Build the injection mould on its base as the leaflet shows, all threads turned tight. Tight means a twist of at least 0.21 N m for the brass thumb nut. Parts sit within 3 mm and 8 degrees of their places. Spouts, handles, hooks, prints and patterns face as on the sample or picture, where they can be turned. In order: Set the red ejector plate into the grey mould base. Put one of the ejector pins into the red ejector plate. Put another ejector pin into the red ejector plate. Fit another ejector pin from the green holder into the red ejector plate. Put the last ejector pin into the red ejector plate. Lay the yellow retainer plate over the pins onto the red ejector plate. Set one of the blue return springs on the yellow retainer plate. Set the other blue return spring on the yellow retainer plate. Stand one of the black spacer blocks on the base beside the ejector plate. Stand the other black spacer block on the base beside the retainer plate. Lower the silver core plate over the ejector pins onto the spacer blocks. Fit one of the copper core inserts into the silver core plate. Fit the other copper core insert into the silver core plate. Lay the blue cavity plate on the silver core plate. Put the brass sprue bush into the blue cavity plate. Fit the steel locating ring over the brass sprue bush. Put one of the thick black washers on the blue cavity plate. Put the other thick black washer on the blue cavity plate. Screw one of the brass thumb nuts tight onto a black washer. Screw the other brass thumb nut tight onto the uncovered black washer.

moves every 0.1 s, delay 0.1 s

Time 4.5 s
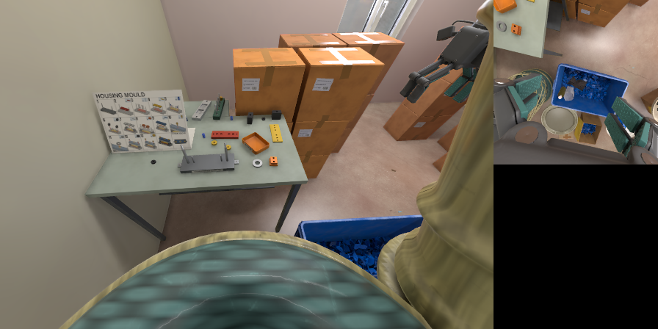C550 R620560358500600500600500503112e529461292 E499550

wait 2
R499501501501501500500
R499502502501502500500
R498502504502503500500
R497503506503504500500e503498497
R497504508504506500500e504497495
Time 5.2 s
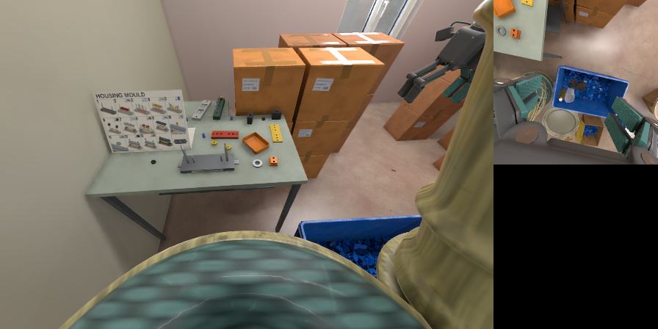C550 R620561360500600502600500499112e529461292 E499550

R497505509505507501500e504497496
R496507511506508501500e504497496
R494507512507510501500e503497495
R494507513508512501500e503497494
R493506514509513502500e505496493
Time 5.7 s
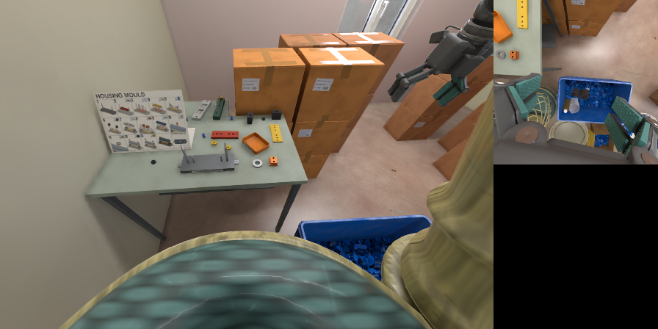C550 R617565366500599515598503480112e531459289 E499550

R493507515509514503500e506496492
R493507516510516503500e506496492
R492507517510517504500e506496492
R492506516511519505500e507495491
R491506516511520505500e507495490
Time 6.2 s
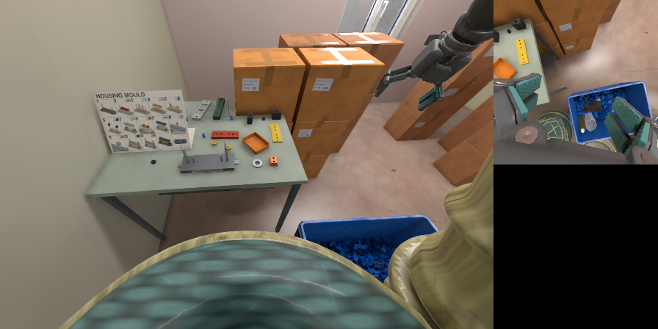C550 R613569374500595530589514456112e533458287 E499550

R491505516511522506500e508495489
R491505515512524508500e509495489
R491505514512525509500e509494488
R492504513512526509500e510494487
R492504510512527510500e510495487
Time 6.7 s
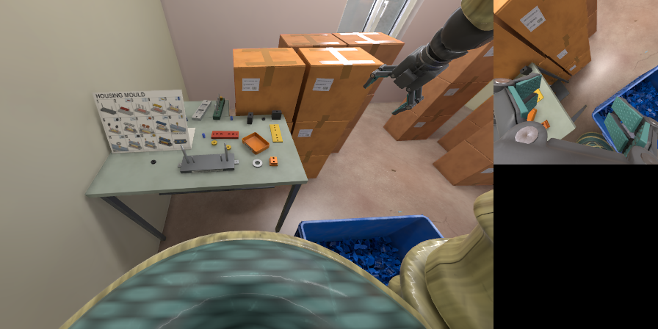C550 R609572383505587549557537427112e537455282 E499550

R491504509512529512500e512494487
R490504508512530512500e514494487
R491505507511529512500e516495488
R490506506511528511500e518496489
R489507505510526510500e521496491
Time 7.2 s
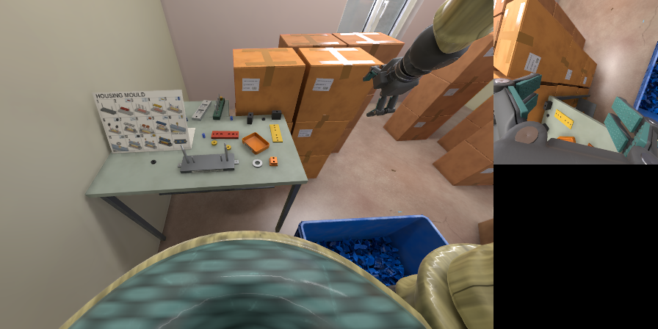C550 R604575388518578561502561421112e543453276 E499550

R487507505508523509500e525497493
R485508507506519507500e530498496
R484509507504515504500e535500499
R484508506502511501500e540502500
R485507504500507500500e542503501
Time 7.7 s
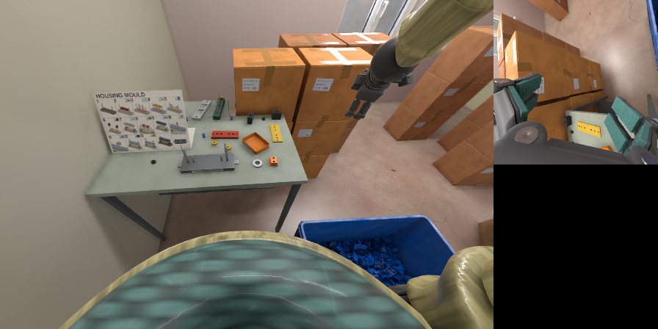C550 R596579391532573560465568436112e557452273 E499550

R487507502499504499500e542505502
R489506500498502499500e543507502
R490505498497502499500e543508501
R491503497496501499500e544510501
R492502496496500498500e543512501
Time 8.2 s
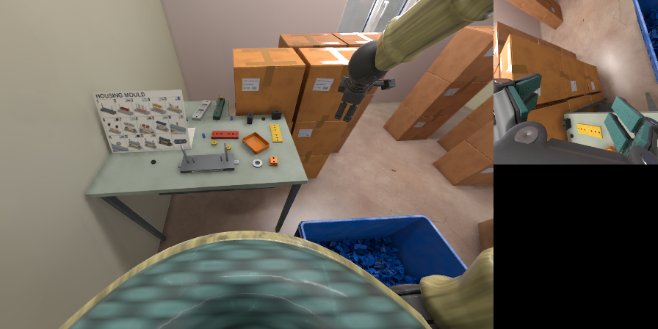C550 R590582391538575555462567436112e580455274 E499550

R493501494496500498500e542513500
R493499493496500499500e542514500
R493498492495500499500e542516500
R495497491495500499500e541518499
R496495490495500499500e540519498
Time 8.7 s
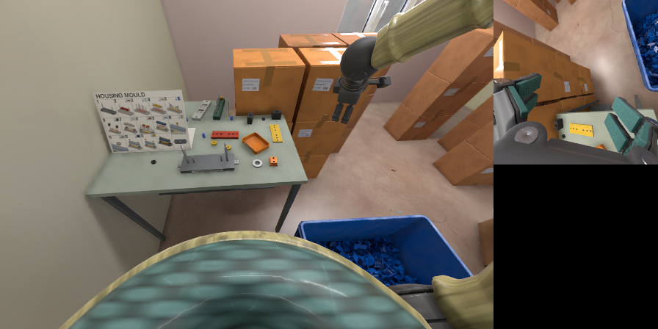C550 R586582387540578549464562431112e603462274 E499550

R497493489495500499500e539520498
R497492488495500499500e538522499
R499491488495500499500e536523498
R500490487494500499500e534523498
R501489486494500499500e533524497
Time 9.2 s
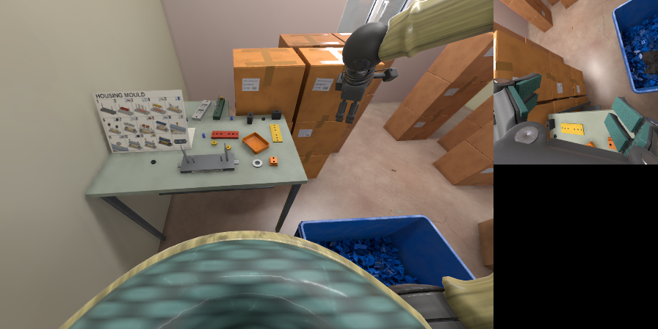C550 R585578381541581541465556425112e625473273 E499550

R502489485494500499500e532525497
R504489485494500499500e531525496
R505488485495499500500e529525496
R506487484495499500500e528525495
R507487483494500499500e525525496
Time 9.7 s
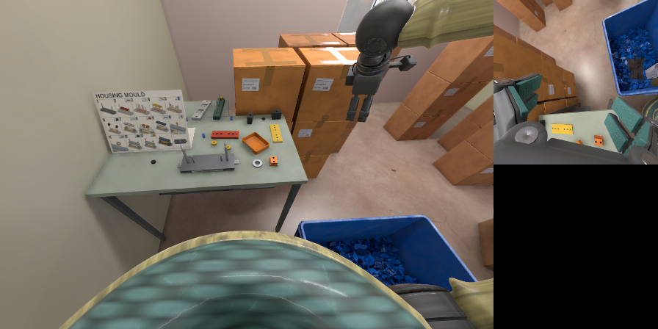C550 R587571372541585533466548419112e643488270 E499550

R508488483494500499500e523526496
R509489483494499500500e522525495
R509489483494499501500e521525495
R509491483494498501500e519525496
R508494485494497501500e518524496
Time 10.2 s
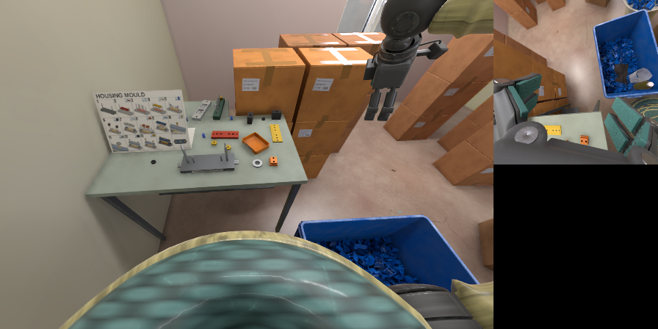C550 R592564363540588525468539414112e656502268 E499550

R507496486493497502500e517524497
R507498487493496503500e515524497
R506501488493495504500e514523497
R504503489492494505500e513522498
R503505491492494506500e512522498
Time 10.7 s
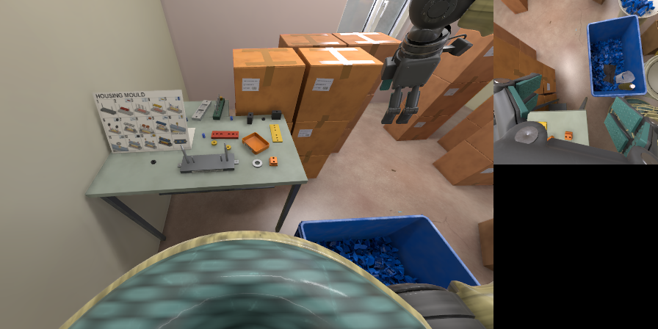C550 R597564355533593516474525407112e666516265 E499550

R501506492493493507500e510521498
R500508493493492507500e509519498
R499509494494492507500e509519498
R498509495494492508500
R497507496495492508500
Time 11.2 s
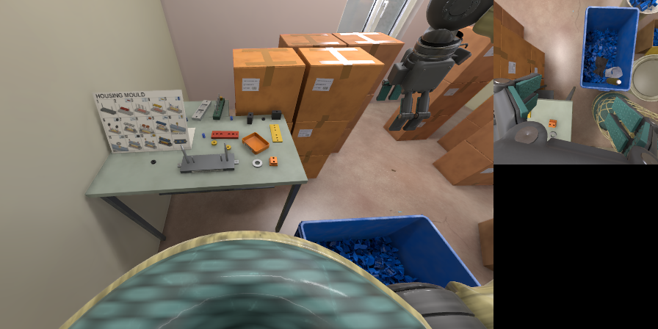C550 R597568351518598508486510402112e672528264 E499550

R497507497496493507500
R497506497496494507500
R497506498497495506500
R498505498498496505500
R498503498498496504500
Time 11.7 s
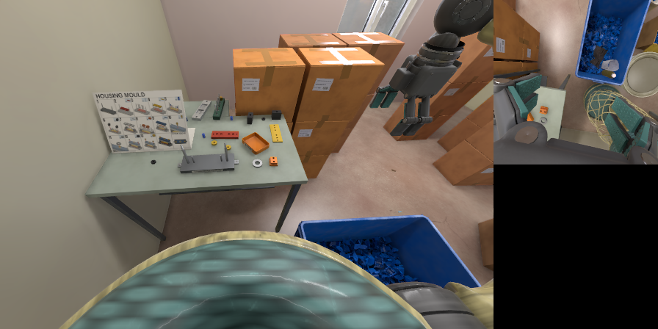C550 R596572349504600502498502400112e675536263 E499550

R498502499498497504500
R498502499499498503500
hold
hold
hold
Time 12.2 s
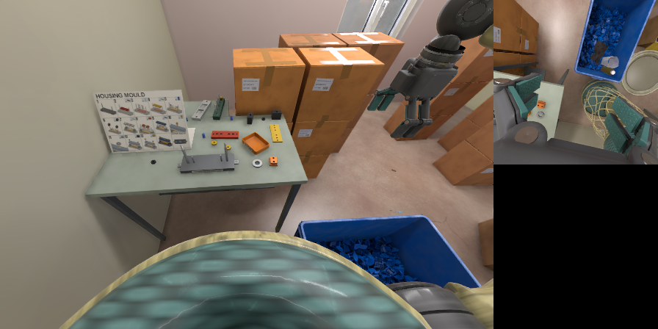C550 R596573349500600500501500400112e676538262 E499550

hold
hold
R499499500
hold
hold
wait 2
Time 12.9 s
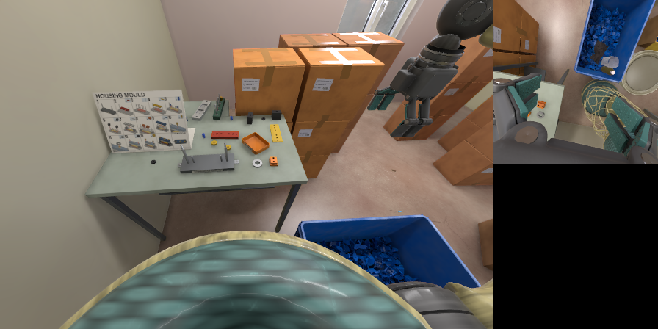C550 R596572349500600500501500400112e676538262 E499550

B500500502
B500500509
B500500518
B500500527
R498500501 B500500535
B500500544
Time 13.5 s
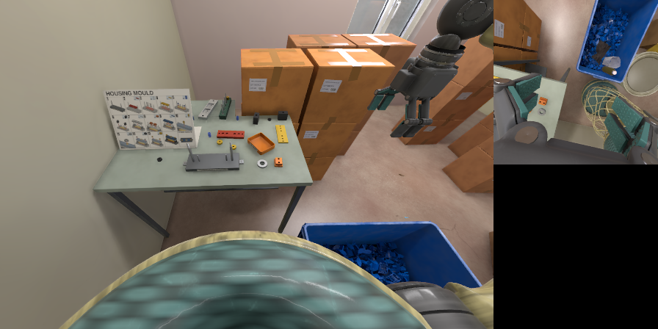C550 R596572349500600500501500400112e675538265 E499550

B500500551
B500500558
R498500500 B500500563
R498499500 B500500568
B500500573
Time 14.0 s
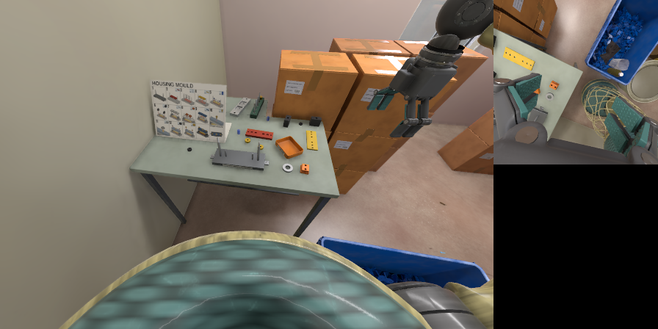C550 R595573349500600500501500400112e674538268 E499550

B500500576
R499500500 B500500580
R498500500500499500500 B500500580
B500500581
B500500581
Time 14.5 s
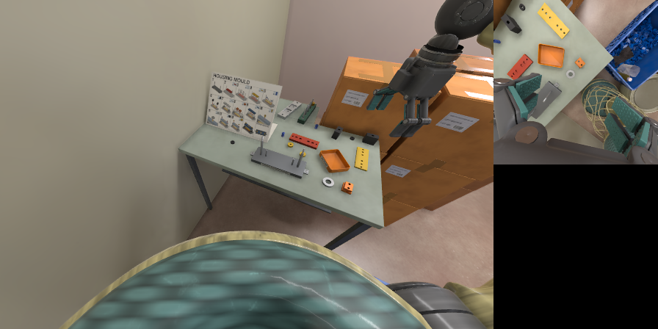C550 R595573349500600500502500400112e675537263 E499550

B500500580
B500500577
B500500573
B500500568
B500500562
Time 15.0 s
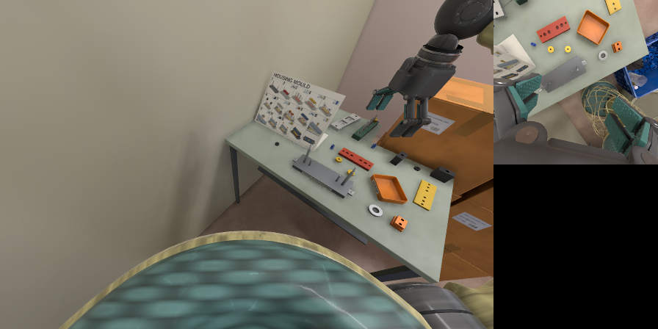C550 R595573349500600500502500400112e675537263 E499550

R500499499 B500500556
B500500550
B500500543
R500500499 B500500535
B500500526
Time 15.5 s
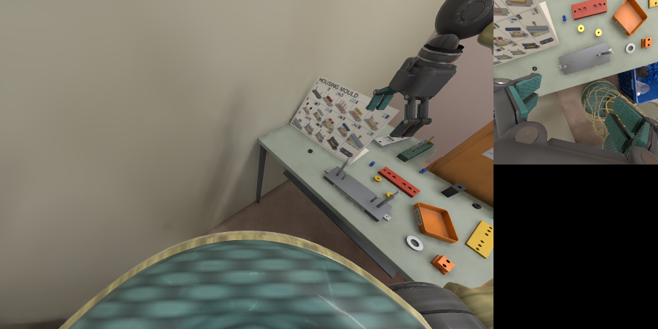C550 R595572349500600500502500400112e675538265 E499550

B500500517
R501499499500501500500 B500500508
B504500502
B512500499
B522500499
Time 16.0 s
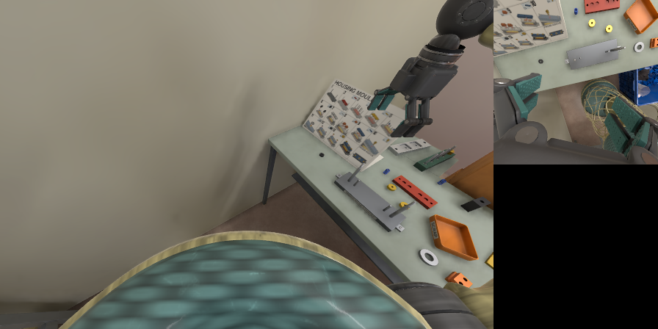C550 R596572349500600500501500400112e676538264 E499550

B532500499
B540500499
B549500499
B556500500
R499501502 B561500500
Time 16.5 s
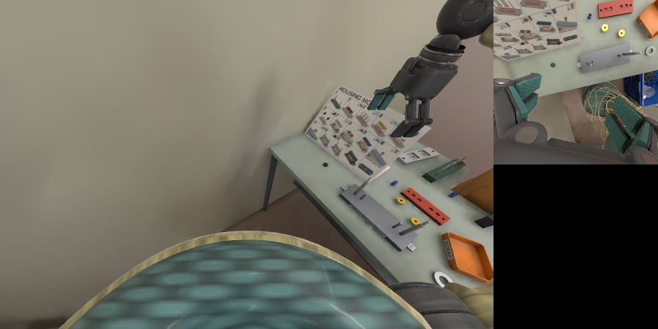C550 R596572349500600500501500400112e676538263 E499550

B565500500
B566500500
B566500500
B565500500
B561500500
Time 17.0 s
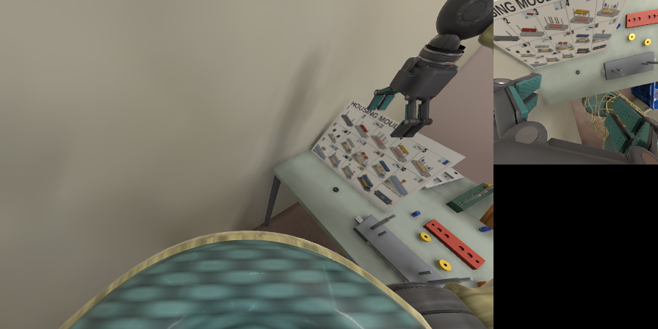C550 R595572349500600500501500400112e675538266 E499550

B556500500
B549500500
B542500500
B533500500
B523500500
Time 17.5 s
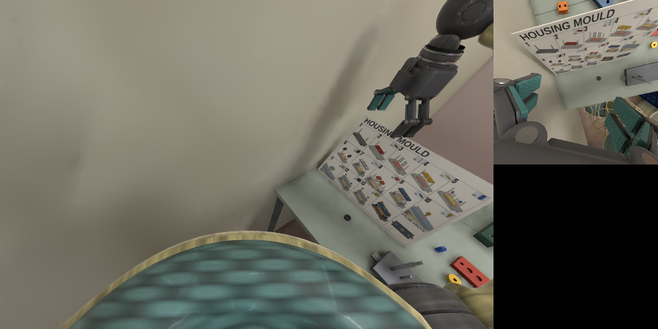C550 R595573349500600499501499400112e676538262 E499550

B512500500
B503500498
B500500492
B499500483
B499500474
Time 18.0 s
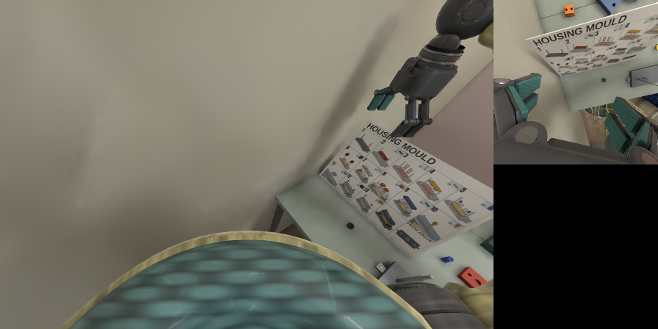C550 R596572349500600500501500400112e676538261 E499550

R501500499 B500500465
B500500457
B500500450
R500499499 B500500443
B500500437
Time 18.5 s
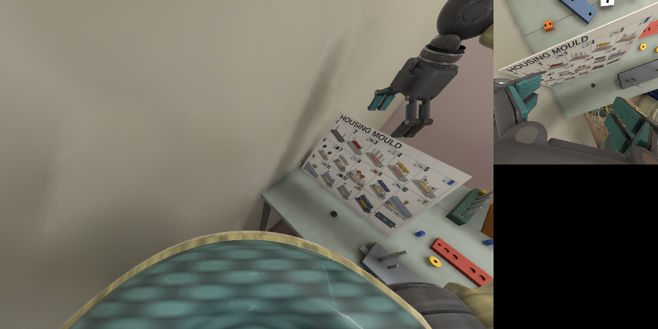C550 R596573349500600500501500400112e676538262 E499550

B499500431
B500500427
B500500424
R499500499 B500500422
B500500419
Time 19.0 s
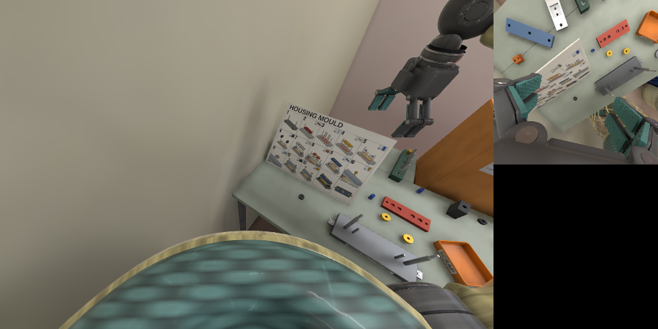C550 R596572349500600500501500400112e676539262 E499550

B500500419
B500500419
B500500422
B500500424
R499499500 B500500428
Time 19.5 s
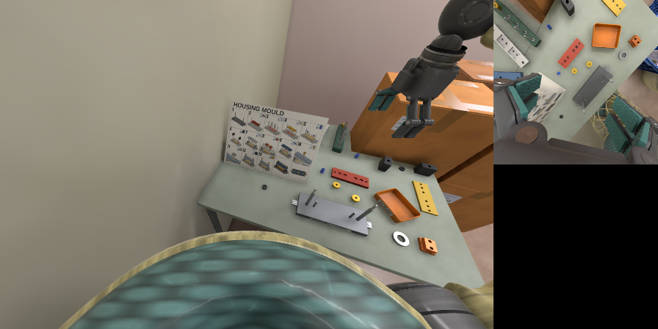C550 R596573349500600500501500400112e677539257 E499550

B500500432
B500500438
B500500443
B500500451
R498500501 B500500458
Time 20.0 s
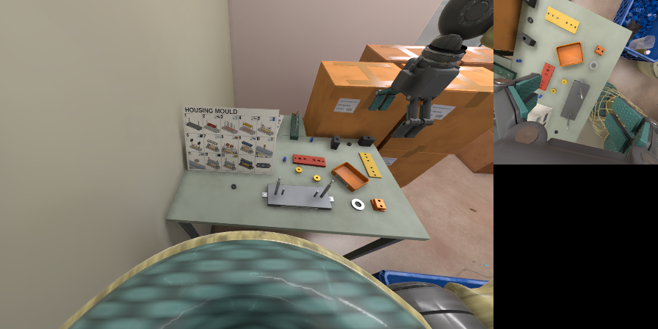C550 R596572349500600500501500400112e677539259 E499550

B500500466
B500500475
B500500484
R498500501 B500500493
hold
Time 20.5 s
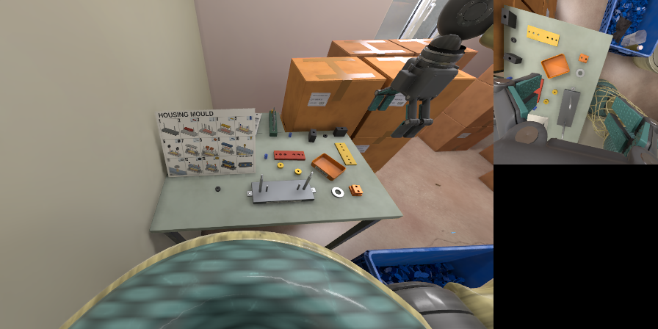C550 R596573349500600500501500400112e676539262 E499550

hold
hold
hold
E495498
E478492
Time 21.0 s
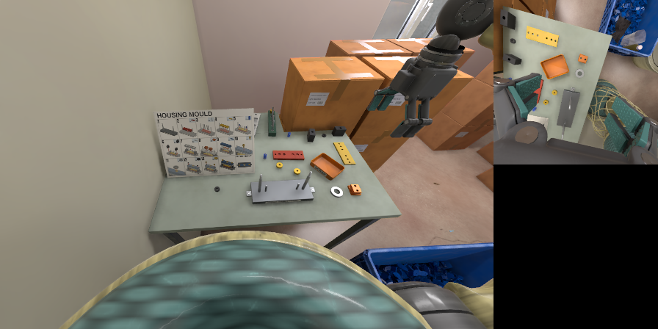C550 R595573349500600500501500400112e676538263 E499550

E459485
E450482
E461486
hold
hold
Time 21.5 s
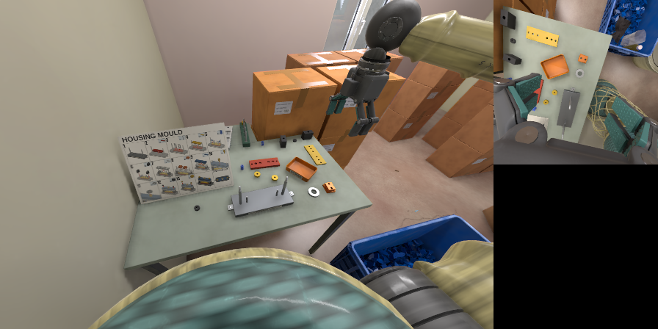C546 R570574365500600500521500402112e666539297 E487546

hold
hold
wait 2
R495499503500500500463
R489499507e493493510
R481501512500499500500e488490518
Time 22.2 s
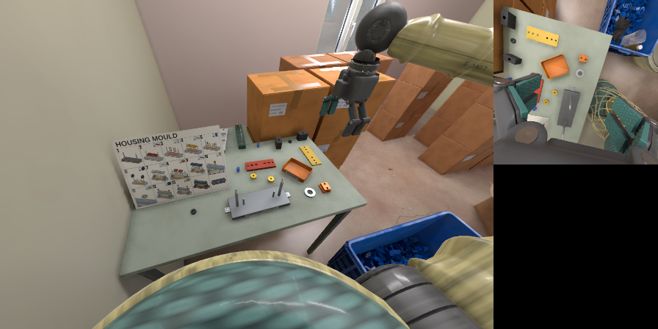C546 R568574367500600500522500402110e665538299 E487546

R474504517500498500500e483481521
R470509520e478475523
R467516521501499500500e475476525
R466522522501499500500e475480527
R468527521
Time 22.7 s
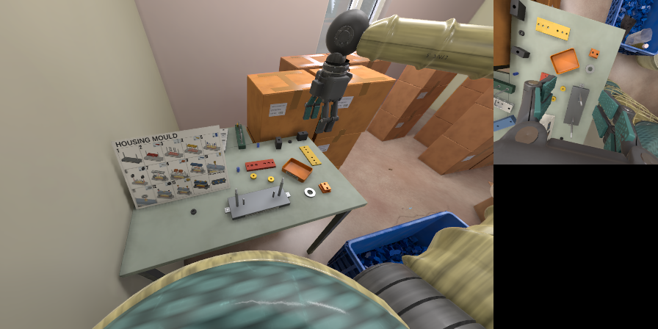C546 R553579377501600500524499403075e652526314 E487546

R471531519501499501500
R473533517501499501500
R473534515e474488523
R473536515
R474538515
